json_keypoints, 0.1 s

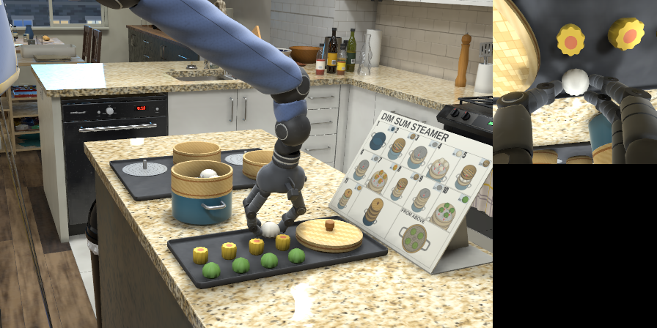R 811 -431 35, -9 27 -96, -99 -8 7, 39, tips 0 -32 176, 15 32 178, -15 27 178. Base. Camera 501 -1705 583, 18 94 -29, 98 -18 3
{"arm": {"points": [821.2, -463.4, 149.9, 839.8, -428.5, 32.9, 781.6, -433.3, 36.8], "thumb": [0.0, -31.6, 176.4], "index": [15.2, 31.8, 178.5], "middle": [-15.2, 27.0, 177.8]}, "base": [0.0, 0.0, 0.000]}

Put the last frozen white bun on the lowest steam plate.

{"arm": {"points": [822.1, -462.9, 184.6, 830.2, -426.7, 68.3, 786.9, -432.2, 71.9], "thumb": [0.0, -28.4, 175.6], "index": [15.2, 27.7, 177.5], "middle": [-15.2, 26.8, 177.8]}, "base": [-0.1, 0.0, 0.000]}
